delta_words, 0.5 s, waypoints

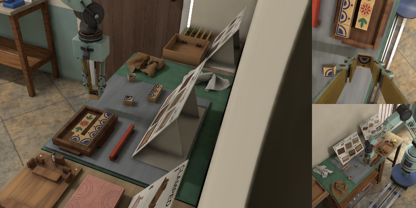R -212 707 986, 0 100 0, -97 0 23, 38. Base. Camera 1645, 5 61 79, 100 -7 0

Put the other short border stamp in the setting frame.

R right 2 near 18 cw 47 close 11 B501500500
